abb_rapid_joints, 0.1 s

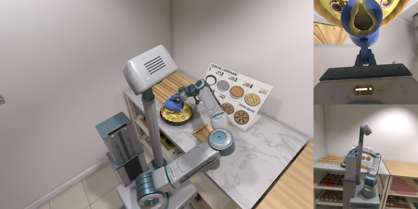R joints -66 66 92 83 -16 68 113, -278 445 151, -73 -41 -55, 49 -87 0, 13. Torso joints 376. Base. Camera 358 -87 820, -64 40 -65, 60 79 -10
MoveAbsJ [-65.8,66.4,92.5,82.9,-16.4,67.7,112.6], vmax, fine, tool0;
g_MoveTo 12.6;
Set_torso [375.9];
Set_base [0.0,0.0,0.0];

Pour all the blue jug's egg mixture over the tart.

MoveAbsJ [-65.6,66.7,92.6,82.8,-16.2,67.8,112.4], vmax, fine, tool0;
g_MoveTo 0.3;
Set_base [-0.1,0.0,0.0];
